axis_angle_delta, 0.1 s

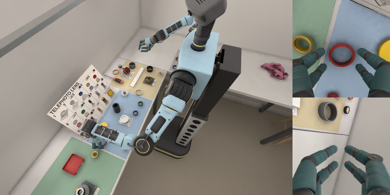R 500 -340 160, 74 8 -67, 64 25 73, 13, tips 19 -15 131, 19 14 131, -19 14 131, -19 -14 131. L 444 473 32, -1 1 -100, 32 -95 -1, 62, tips 19 39 131, 19 -39 131, -19 -39 131, -19 39 131. Base. Camera 70 616 937, 21 -52 -83, -93 -37 0

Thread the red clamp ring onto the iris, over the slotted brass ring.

right position: 0.0 0.0 0.0; gripper: 1.3; thumb: 0.0 0.0 0.0; index: 0.0 0.0 0.0; middle: 0.0 0.0 0.0; ring: 0.0 0.0 0.0
left position: 0.1 -0.3 -1.3; rotation: -0.16 -0.99 -0.02 0.5; thumb: 0.0 0.0 0.0; index: 0.0 0.0 0.0; middle: 0.0 0.0 0.0; ring: 0.0 0.1 0.0
base: 0.0 0.0 0.0
